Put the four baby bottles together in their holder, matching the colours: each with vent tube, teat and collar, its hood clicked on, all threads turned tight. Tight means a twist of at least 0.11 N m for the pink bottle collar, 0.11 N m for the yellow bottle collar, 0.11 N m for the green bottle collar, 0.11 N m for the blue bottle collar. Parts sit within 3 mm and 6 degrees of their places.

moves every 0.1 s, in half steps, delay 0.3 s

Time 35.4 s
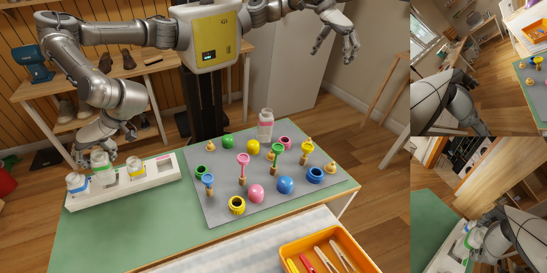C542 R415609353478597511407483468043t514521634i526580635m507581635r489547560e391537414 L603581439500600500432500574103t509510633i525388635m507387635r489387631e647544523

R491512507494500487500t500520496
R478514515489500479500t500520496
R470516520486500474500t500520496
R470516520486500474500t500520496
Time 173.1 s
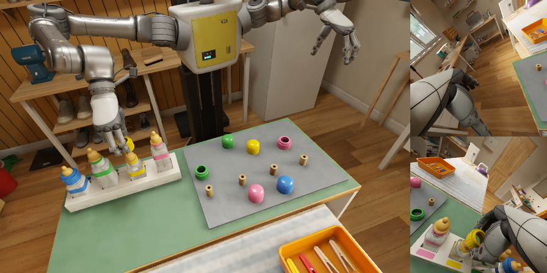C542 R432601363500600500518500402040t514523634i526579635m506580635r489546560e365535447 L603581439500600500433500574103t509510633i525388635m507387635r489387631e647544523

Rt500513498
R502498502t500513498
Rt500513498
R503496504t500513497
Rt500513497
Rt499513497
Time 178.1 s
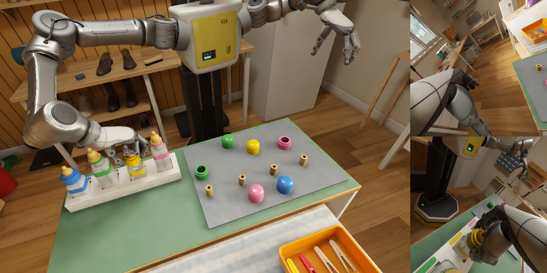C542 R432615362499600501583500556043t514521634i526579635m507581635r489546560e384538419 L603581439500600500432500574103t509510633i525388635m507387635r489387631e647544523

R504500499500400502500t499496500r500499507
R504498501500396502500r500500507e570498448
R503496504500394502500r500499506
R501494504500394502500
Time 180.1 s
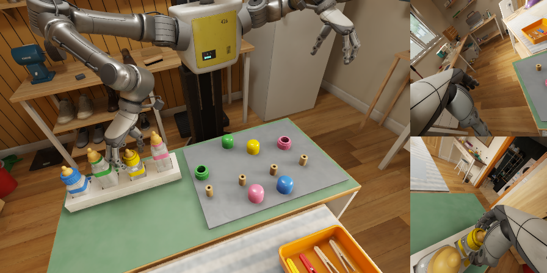C542 R433615363499600501452500412055t513515634i526586635m507586635r489544571e379529429 L603581439500600500433500574103t509510633i525388635m507387635r489387631e647544523

R498496500498436498500t500502500i500499500m500498500
R498496498497474496500t501511499i500494500m500494499r500500498
Rt500501500i500498500m500499500r500500501
Rt500507500i500496500m500496500r500500499
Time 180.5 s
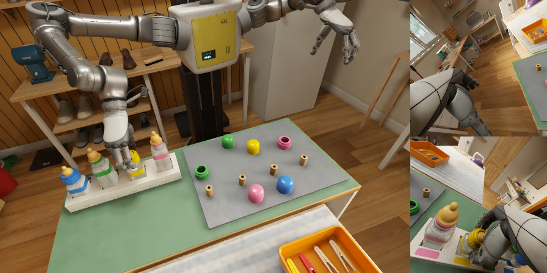C542 R432615363498600500515501401052t513517634i525585635m507585635r489544571e368534442 L603581439500600500432500574103t509510633i525388635m507387635r489387631e647544523

R501496504500502500500t501513498i499494499m499493498r500500497
Rt502523495i499489498m499488497
R500498502t501521495i499490498m500488497r500500497
Rt501522495i499489498m500486497r500500497
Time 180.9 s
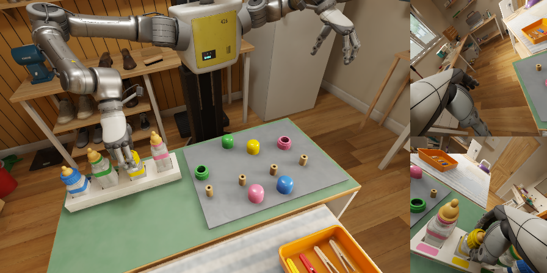C542 R432615363500600500518500402042t514523634i525580635m507581635r489544569e368534443 L603581439500600500433500574103t509510633i525388635m507387635r489387631e647544523

Rt501522494i499489498
Rt501523494r500501497
R500498502500502500500t501523494r500501497
R501498504500534500500t501523494r500501497
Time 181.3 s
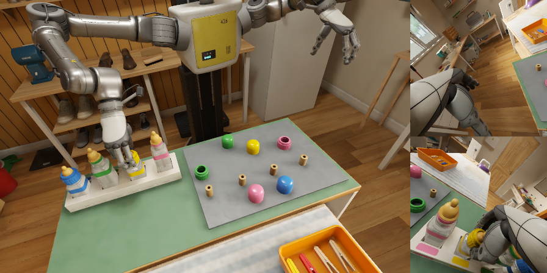C542 R432615363500600500517500402039t514524634i525578635m507580635r489544565e368534443 L603581439500600500433500574103t509510633i525388635m507387635r489387631e647544523

R501498504500574500500t501523494r500501497e536476453
R502498502500596500500t501523494r500501498
R502498500498602502500t501523494r500501499
R502498502500604502500t501523494m500487496
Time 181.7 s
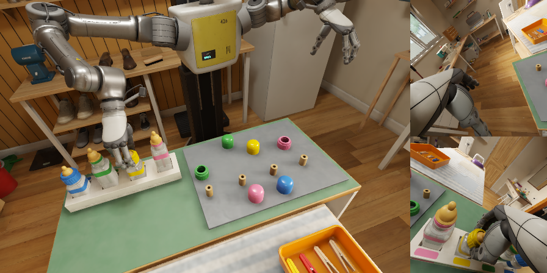C542 R432615363500600501500501400039t514524634i525578635m507580635r489545562e369534442 L603581439500600500432500574103t509510633i525388635m507387635r489387631e647544523

R501498504500606502500t501523494e592474415
R501498504501606504500t501523494
R503498504501606504500t501523494
R503498504502606502500t501523494
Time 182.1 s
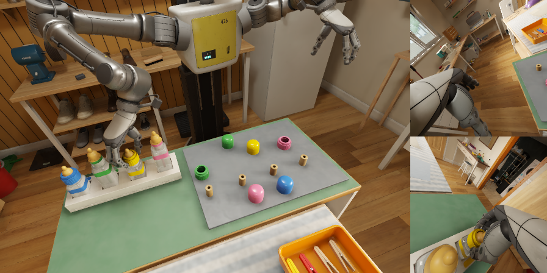C542 R432616362501600500424501435039t514524634i526578635m507580635r489546560e386527423 L603581439500600500433500574103t509510633i525388635m507387635r489387631e647544523

R500498502502606500500t501523494
R500500502500604500500t501523494e551518459
R501500504500604500500t501523494
R503498504500604500500t501523494
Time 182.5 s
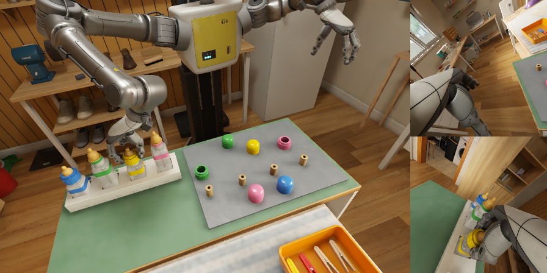C542 R432615363500600500400500498039t514524634i526578635m507580635r489546560e397527413 L603581439500600500433500574103t509510633i525388635m507387635r489387631e647544523

R502500502502604500500t501523494
R500500502502604500500t501523494
R498500502500604498500t501523494e492526497
R499500504498604498500t501523494
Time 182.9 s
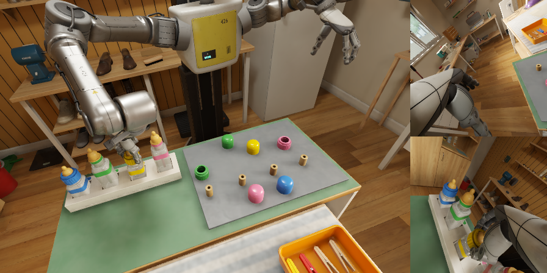C542 R432615363500600500428500569039t514524634i526578635m507580635r489546560e404532407 L603581439500600500432500574103t509510633i525388635m507387635r489387631e647544523

R501500504500602500500t501523494
R501500504500602498500t501523494
R500500502498604498500t500523494i499491498
R499500504500606498500t500523494e441498544
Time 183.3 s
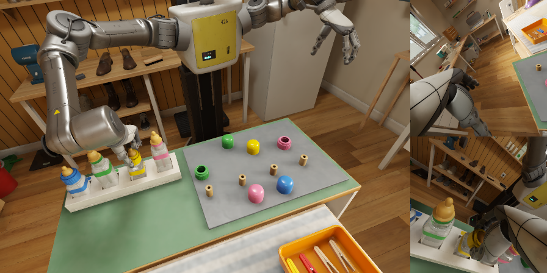C542 R432616363499600500507500600039t514524634i526578635m507580635r489546560e400538407 L603581439500600500432500574103t509510633i525388635m507387635r489387631e647544523

R499500504500604498500t500521495i499492499m499488497
R501498504500572498500t500509499i499496500m500495499
R503498504499530496500t500499500i499500500m501500500
Ri500501500m500501500
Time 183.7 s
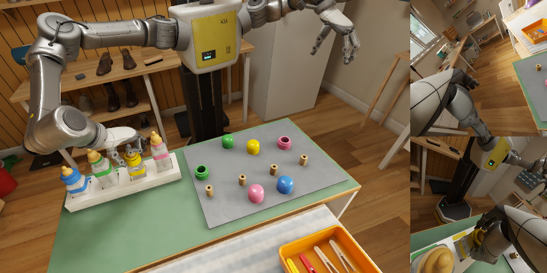C542 R432616362499600501568501573039t514524634i526578635m507580635r489546560e390539414 L603581439500600500433500574103t509510633i525388635m507387635r489387631e647544523

hold
R501498504498500500500t500501500i500501500m500501500
hold
R501498504500468500500t499497500i500504500m500504500
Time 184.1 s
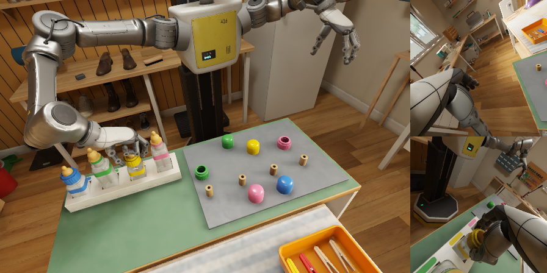C542 R432616362500600501583500556043t514521634i526579635m507581636r489546560e384538419 L603581439500600500432500574103t509510633i525388635m507387635r489387631e647544523

R502498502500426500500t499494500i500506500m500505500r500498504
R502500500500402500500t499494500m499503500r500499506
R502500502500396502500t500497500r500499506
R503498504500394502500r500499506e567492457
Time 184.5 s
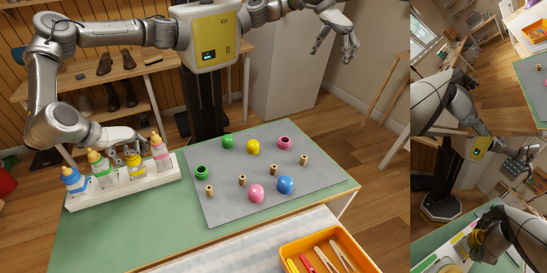C542 R432616363500600500566500575050t513518634i526583635m508585636r489545561e388539415 L603581439500600500432501574103t509510633i525388635m507387635r489387631e647544523

R501494504500394502500r500499505
R501494504500396502500
R500496502500396502500
R500498502500394502500e527474492
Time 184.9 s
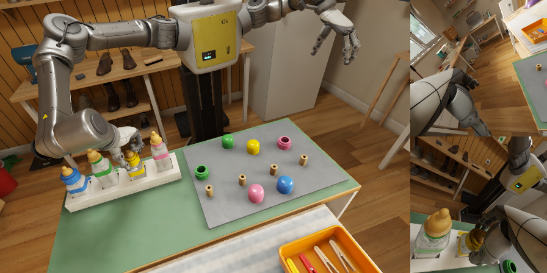C542 R432616362501600500505500600054t513515634i526586635m507586636r489544569e398539409 L603581439500600500433500574103t509510633i525388635m507387635r489387631e647544523

R500498502500394502500
R502496502500394502500
R500496502500394502500
R500496502498396502500e481472523
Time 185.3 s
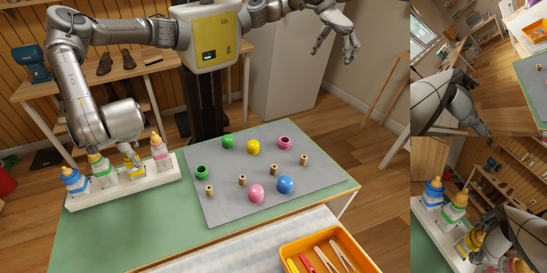C542 R432616363501600500433501574055t513515634i526586635m507586636r489544571e404534406 L603581439500600500432500574103t509510633i525388635m507387635r489387631e647544523

R500496502498396502500
R501496504500396500500
R500498502500396500500
R498498502498396500500e435498555
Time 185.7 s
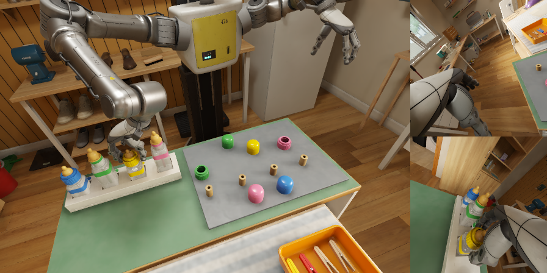C542 R432616362500600500400500495055t513515634i526586635m507586636r489544571e399527412 L603581439500600500432500574103t509510633i525388635m507387635r489387631e647544523

R498498502500396500500
R501498504500396498500
R501498504500396498500t500501500i500499500m500499499
R498496502500398498500t500502500m500498499
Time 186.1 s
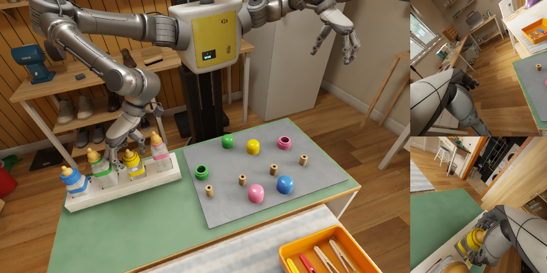C542 R432616362499600501426500433055t513515634i526586635m507586636r489544571e388527421 L603581439500600500433500574103t509510633i525388635m507387635r489387631e647544523

R498498502500400498500t501509499i500496500m500495499r500500499
R498498502497428496500t500502500i500499500m500499500r500500501
R498496500497468496500t500510499i500495499m500495499r500500499
Rt499497500i500501500m500501500r500500501
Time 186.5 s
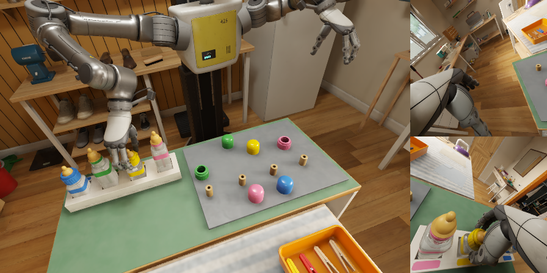C542 R433616363498600501503501400050t513518634i526584635m507584635r489544571e370533440 L603581439500600500432500574103t509510633i525388635m507387635r489387631e647544523

R500496500500500498500t500498500i500501500
Ri500498501m500501501
R498498502i500496500
Ri500495500
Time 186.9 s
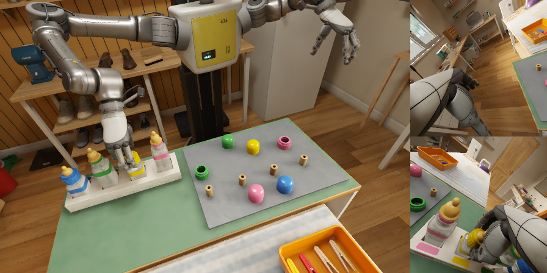C542 R433616363499600500518500402046t514521634i526583635m507582635r489544571e368534442 L603581439500600500432500574103t509510633i525388635m507387635r489387631e647544523

Ri500495500
Ri500495500m500501500
Rt501509499i500497499m500495499r500500499
Rt501519497i499494498m500490497r500500497
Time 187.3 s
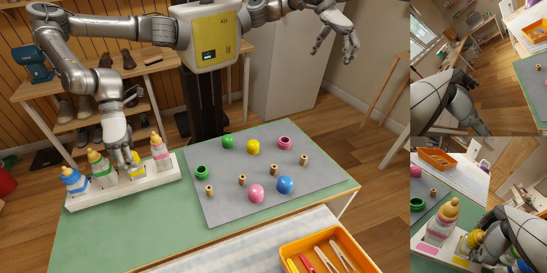C542 R432616363500600500517500402045t513519634i526578635m507583636r489544572e368534443 L603581439500600500433500574103t509510633i525388635m507387635r489387631e647544523

Rt502525495i499490498m500488497
Rt501522495i498488497r500500497
Rt501523495i498486497m500489497r500500497
Rt501523495r500500497
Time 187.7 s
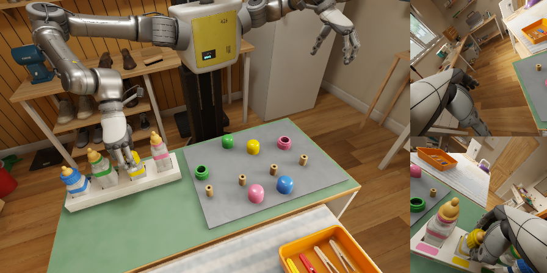C542 R432616363500600500517500402040t514523634i526578635m507580635r489544569e368534443 L603581439500600500433500574103t509510633i525388635m507387635r489387631e647544523

Rt501523494r500500497
Rt501523494r500501497
R501498504500526500500t501524494r500501497
R501498504500566500500t501523494r500501497
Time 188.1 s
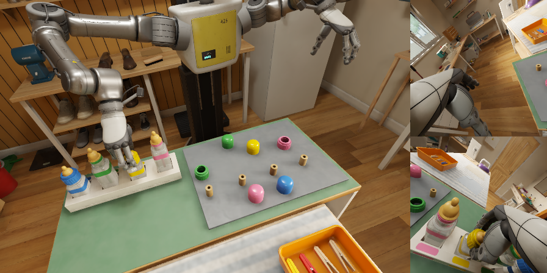C542 R432616363500600500517500402039t514523634i526577635m507579635r489544566e368534443 L603581439500600500432500574103t509510633i525388635m507387635r489387631e647544523

R502498502500592500500t501523494e554472434
R504498499500602502500t501523494r500501498
R502498502498604502500t501523494
R503498504498606502500t501523494r500501499
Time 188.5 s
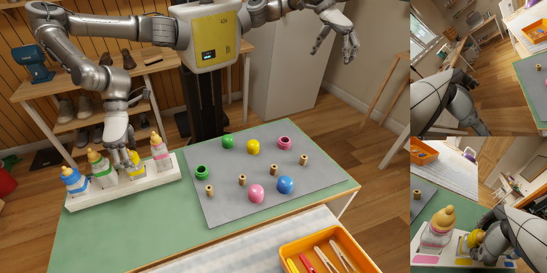C542 R432616363501600501477501403039t514523634i526577635m507579635r489545562e373531436 L603581439500600500432500574103t509510633i525388635m507387635r489387631e647544523

R501498504500606502500t501523494e590484420
R501498504502606502500t501523494
R501498504502604502500t501523494
R503500504502604502500t501523494
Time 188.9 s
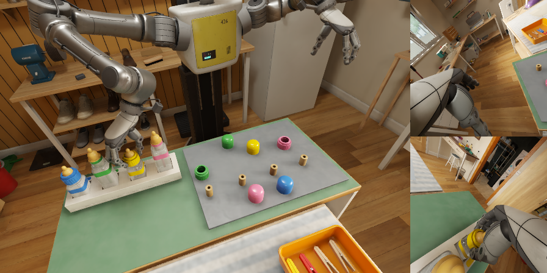C542 R432616362501600499421500439039t514523634i526577635m507579635r489546560e385528424 L603581439500600500433500574103t509510633i525388635m507387635r489387631e647544523

R503500504502606502500t501523494e558518454
R501500504502606500500t501523494
R500500502500604500500t501523494
R500500502500604500500t501523494
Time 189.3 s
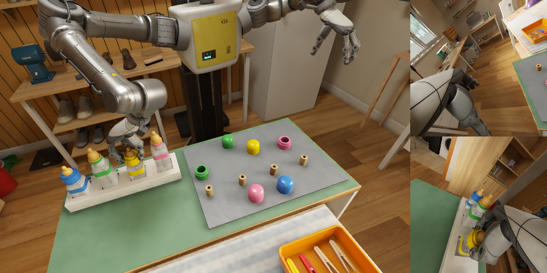C542 R432616363500600500401500513039t514523634i526577635m507579635r489546560e399528412 L603581439500600500433500574103t509510633i525388635m507387635r489387631e647544523

R501500504500604500500t501523494
R501500504500604498500t501523494e495528493
R500500502500604498500t501523494
R500500502500604498500t501523494
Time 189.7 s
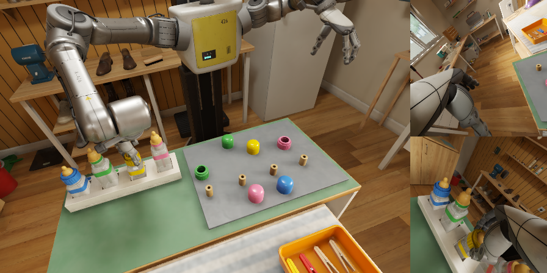C542 R432616363499600500439500579039t514523634i526577635m507579635r489546560e404534406 L603581439500600500432500574103t509510633i525388635m507387635r489387631e647544523

R501500504500604498500t501523494i499487497
R499500504500604498500t501523494
R499500504500604498500t501523494e443500542
R501500504498604498500t501523494i498488497
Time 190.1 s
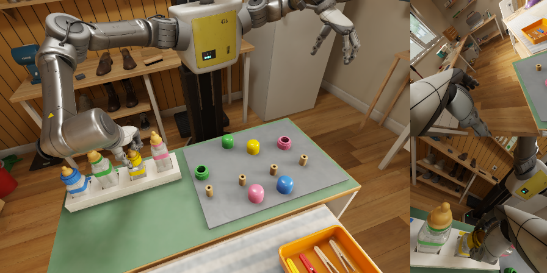C542 R432616362499600500512500599039t514523634i526577635m507579635r489546560e400539407 L603581439500600500433500574103t509510633i525388635m507387635r489387631e647544523

R503498504498582498500t501523494
R503498504500540498500t501524494
Rt501524494
R502498502500502498500t501524494
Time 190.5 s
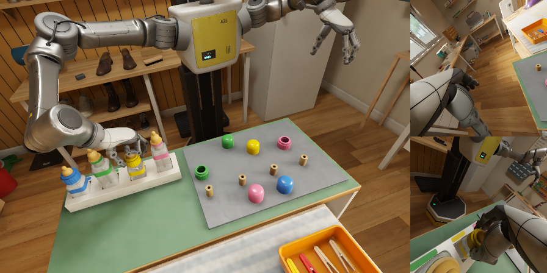C542 R432616363499600500577501563039t514523634i527576635m508579635r489546560e387539416 L603581439500600500433500574103t509510633i525388635m507387635r489387631e647544523

R502498502t501524494
Rt501524494
R503498504500510498500t501524494
R503498504500528498500t501524494
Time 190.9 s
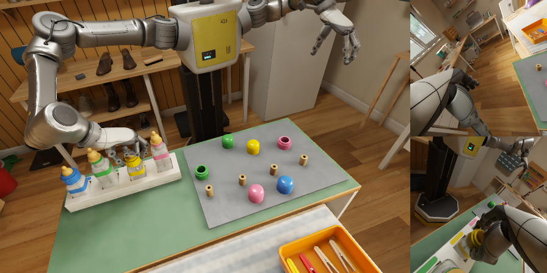C542 R432617362499600501583500556039t514523634i527576635m508579635r489546560e384539419 L603581439500600500432500574103t509510633i525388635m507387635r489387631e647544523

R503498504498530500500t501524494i497489498
R502498502498518500500t501524494
Rt501524494i497491498
Rt501524494
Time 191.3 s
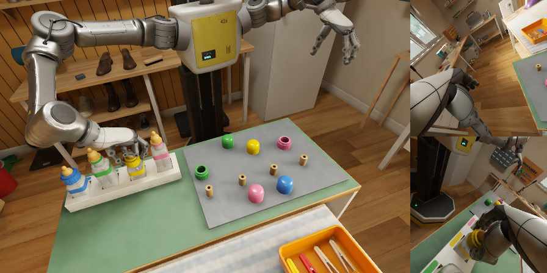C542 R432617363500600500590500544039t514522634i527575635m508580635r489546560e381539422 L603581439500600500433500574103t509510633i525388635m507387635r489387631e647544523

Rt502524494m498489497
Rt501513498i499496499m499494499
R502496500t500501500i500499500m501500500
Rt500499500i500501500m500501500
hold
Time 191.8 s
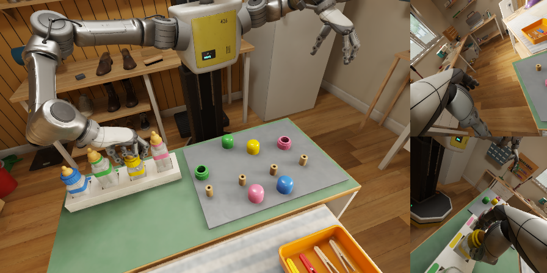C542 R432617363500600501590500543039t514522634i527575635m508580635r489546560e381539423 L603581439500600500432500574103t509510633i525388635m507387635r489387631e647544523

Rt500500499i500501500m500501500
Rm500501500
R501490504t499496500i500505500m500505500r500500501
R503478504t499493500i499512500m499508500r500498505
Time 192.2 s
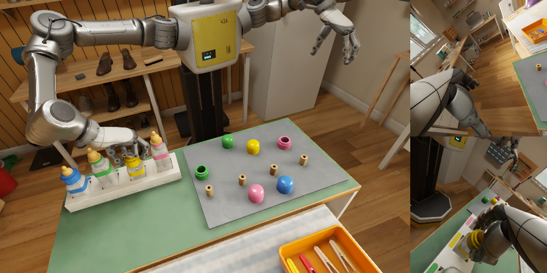C542 R432616362500600500591500542043t513519634i527577635m508581635r489546560e381538423 L603581439500600500432500574103t509510633i525388635m507387635r489387631e647544523

R504462503500484500500i498511500m499506500r500499506
R508446503500454500500t500498500i498505500m499502500r500499506
R516436502500428500500r500499506
R526436501500410502500e573482442
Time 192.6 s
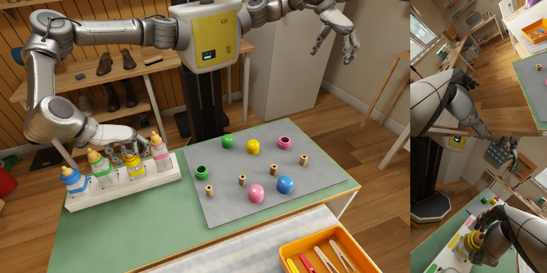C542 R432612363500600500589500546058t513514633i527587635m507588635r489545565e381538423 L603581439500600500432500574103t509510633i525388635m507387635r489387631e647544523

R539440503500400502500e587478438
R549444504502398502500r500500501e589478444
R555452505502398502500t500499500i500501500m500501500e590478450
R561460504500398502500e591476456
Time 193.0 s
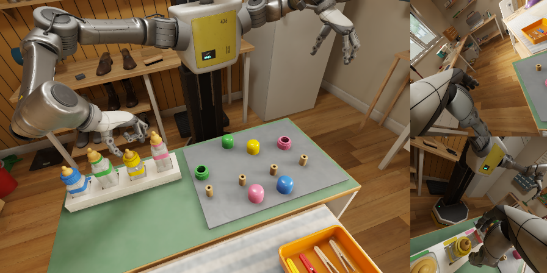C542 R437600362501600499546501589058t513514634i525588635m507588635r489544570e394534413 L603581439500600500432500574103t509510633i525388635m507387635r489387631e647544523

R565468504500396502500e588476464
R567474503500396502500i500501500e585470473
R569480505500398502500e585454485
R571484505500398502500e580450494
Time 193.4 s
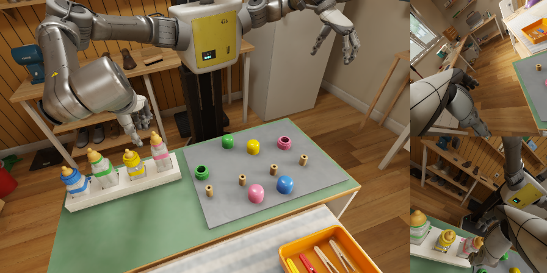C542 R448592363501600499481501598059t513513634i525588635m507589635r489544571e406530407 L603581439500600500433500574103t509510633i525388635m507387635r489387631e647544523

R569492505500398502500e566460497
R567504503500398500500e552472499
R565518502498400500500
R559530502498400500500
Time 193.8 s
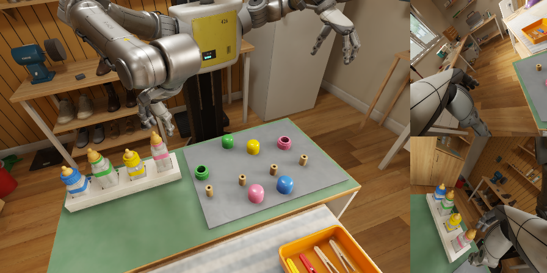C542 R465588363500600500413500549060t512513634i525589635m507589635r489544571e425519404 L603581439500600500432500574103t509510633i525388635m507387635r489387631e647544523

R551542503500400500500
R543552504500400498500
R533558504500400498500
R523562503500400498500
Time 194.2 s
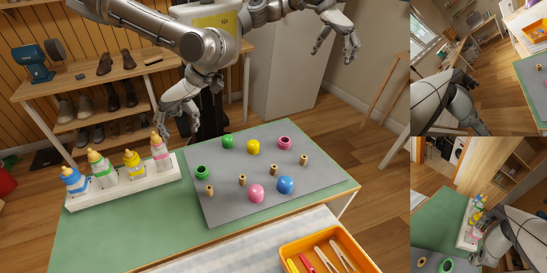C542 R478595363499600500403499476060t512513634i525589635m507589635r489544571e430516404 L603581439500600500433500574103t509510633i525388635m507387635r489387631e647544523

R516566502500398498500
R510568503500400498500
R504566503499406496500
R502566502499416496500
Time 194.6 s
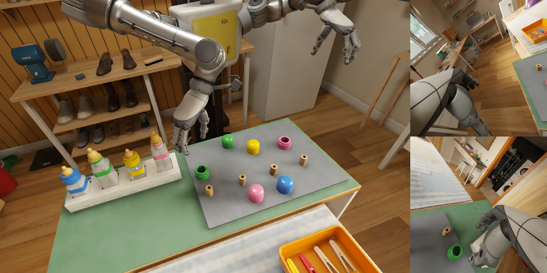C542 R484609363499600500447500415060t512513634i525589635m507589635r489544571e423520404 L603581439500600500433500574103t509510633i525388635m507387635r489387631e647544523

R498558502500440498500
R496544503500472498500e489522495
R498528502e503510494
hold
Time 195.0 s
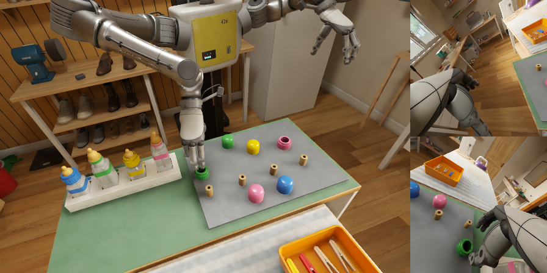C542 R486621363499600500501500400060t512513634i525589635m507589635r489544571e413525405 L603581439500600500432500574103t509510633i525388635m507387635r489387631e647544523

hold
R498498502
hold
hold
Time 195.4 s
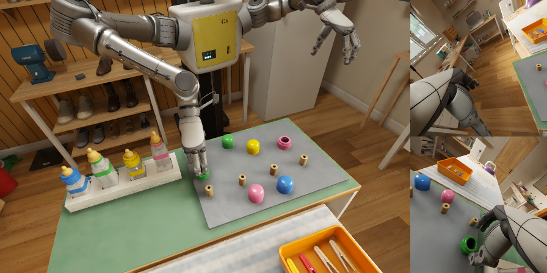C542 R486626363500600500508500400060t512513634i525589635m507589635r489544571e412528405 L603581439500600500433500574103t509510633i525388635m507387635r489387631e647544523

hold
R498500502
hold
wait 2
R498508502
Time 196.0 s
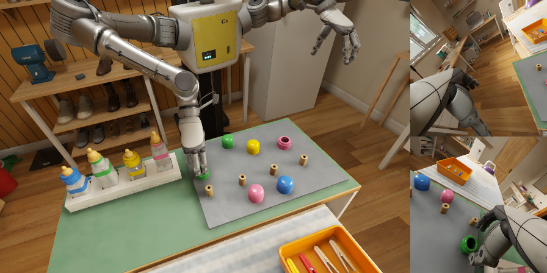C542 R485626363500600500508500400060t512513634i525589635m507589635r489544571e411528405 L603581439500600500432500574103t509510633i525388635m507387635r489387631e647544523

R496522503t500502500i500498500m500498500
R498536502t501505500i500495500m500495500
R498546502t501509500i500492500m500492500
R498540502t502510501i500490500m500490500
R498528502t500500501i500499500m500499500
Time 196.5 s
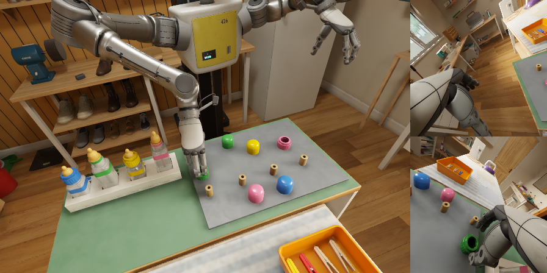C542 R485630364500600500508500400058t513514634i525588635m507588635r489544571e413530403 L603581439500600500432500574103t509510633i525388635m507387635r489387631e647544523

R498512502t500503500i500499500m500499500r500500499
Rt500510498i500497499m500497499r500500497
R500498502t501515497i499492499m500492498
Rt501513497r500500497
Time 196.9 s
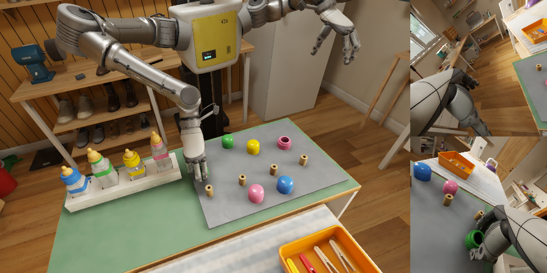C542 R485638364500600500508500400045t514520635i525581635m507581635r489544571e414534401 L603581439500600500433500574103t509510633i525388635m507387635r489387631e647544523

R500496502t501513498i499492499m500491498r500500497
R498482500t500513498r500500497
R498464500t500513498r500501497
R496436503t501514497i500494499r500501497
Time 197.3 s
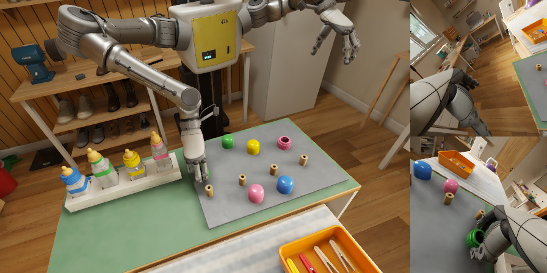C542 R485638364500600500508500400040t514523634i525579635m507580635r489544567e414534401 L603581439500600500432500574103t509510633i525388635m507387635r489387631e647544523

R492414503t501514497r500501497e475458527
R486400502t501514497r500501497e466456535
R478394499502502500500t501514497e457460540
R466396498t501514497r500501498e449468545
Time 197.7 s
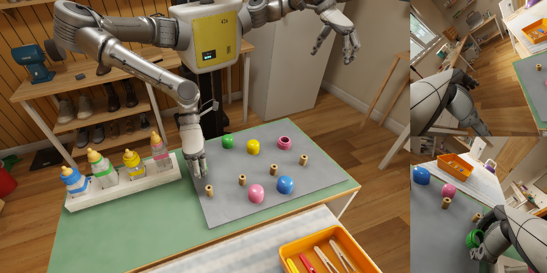C542 R485630363500600500508500400040t514522634i525578635m507579635r489545564e412530404 L603581439500600500433500574103t509510633i525388635m507387635r489387631e647544523

R453400496t501514497r500501499e442478550
R439408494t501514497
R429416493t501514497
R417430495500502500500t501514497
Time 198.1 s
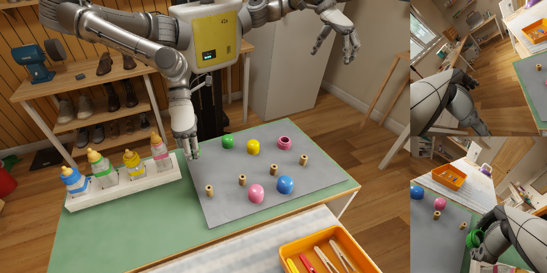C542 R479606363500600500507500400040t514523634i526578635m507580635r489546560e398521416 L603581439500600500432500574103t509510633i525388635m507387635r489387631e647544523

R406444492t501514497
R398460491t501514497
R396472491t501514498
R392484492t501514498
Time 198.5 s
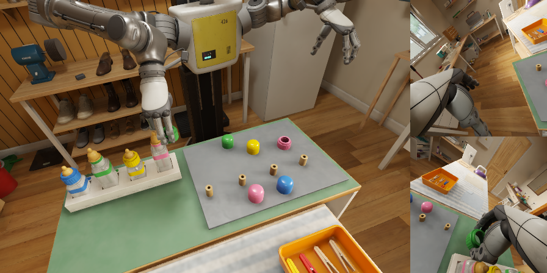C542 R465590362501600500506500400040t514523634i526578635m507580635r489547560e386522426 L603581439500600500433500574103t509510633i525388635m507387635r489387631e647544523

R390494492t501514497
R392502492500502502500t501514497
R394508492t501514497
R398514491t501514497i499494499
